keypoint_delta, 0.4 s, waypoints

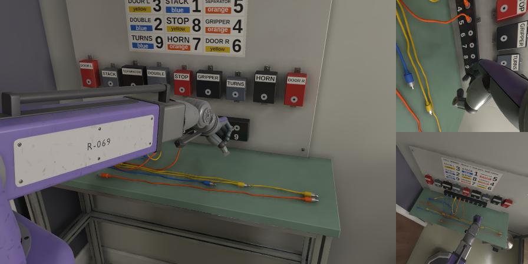R 83 464 863, 58 81 6, -9 -1 100, 7, tips 18 30 104, 18 66 105, 6 36 87, -9 31 78, -18 32 70. Base. Camera 1367, 0 42 91, 100 1 0

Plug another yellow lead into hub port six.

R541536488494498458508498449t500500500i500500500m500500500r500500499l501500500 B500500500
